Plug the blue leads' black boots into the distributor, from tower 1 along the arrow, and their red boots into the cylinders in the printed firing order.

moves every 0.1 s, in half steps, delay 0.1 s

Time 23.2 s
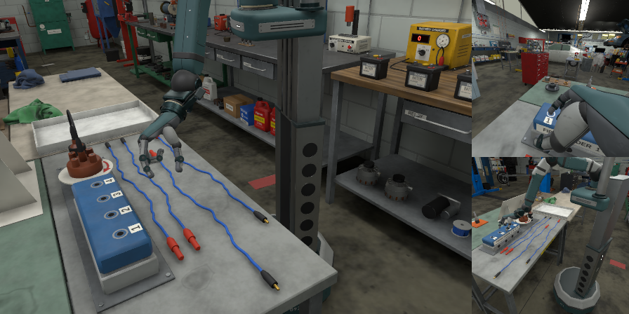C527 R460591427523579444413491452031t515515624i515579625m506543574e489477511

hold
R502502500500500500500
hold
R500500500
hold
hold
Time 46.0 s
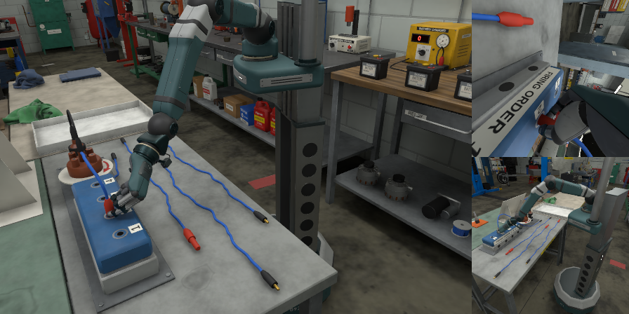C527 R426615425420555475537512408005t515533624i515562625m507545563e484514515

R499526504
R500512502
R500496500
R500494500
R500494500
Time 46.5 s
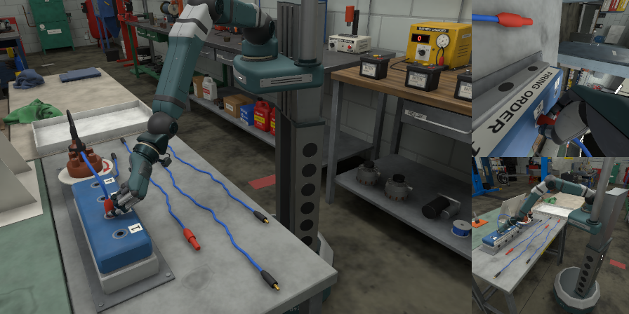C527 R426614425421556476537512408005t516533624i515562625m507545563e484513515

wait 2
Rt501520493i504480493
R500498500t499500500i500500501
Rt500498500i500502500
R500498502t499496500i499504500
R504484503500500500500t499489499i499510499m500500502
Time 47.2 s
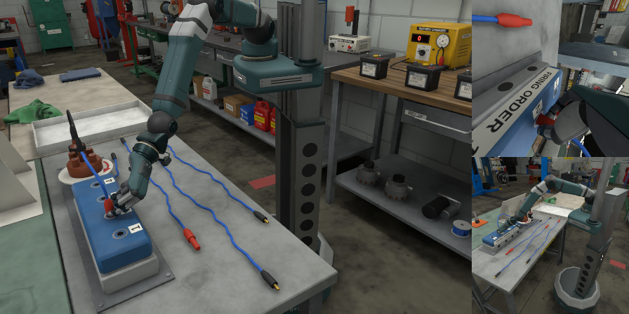C527 R426614425421556476537513408008t517531624i516563626m507545563e484513515

R509466505500498500500t498481499i499518499m500500504
R517446507t499485500i500513500m500500506
R523432509500498500500t499492500i500507500m500500506
R525424510500498500500m499500506
R525422510500496500500t500501500m499499505
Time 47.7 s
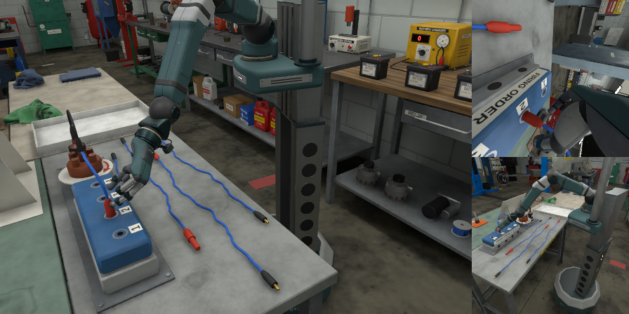C527 R429603426421556475538513408033t516513624i515580625m507545568e487503518

R533420513m500499504
R546420519501498496500
R563430529501498492500
R577444541500498488500
R584462550500500486500
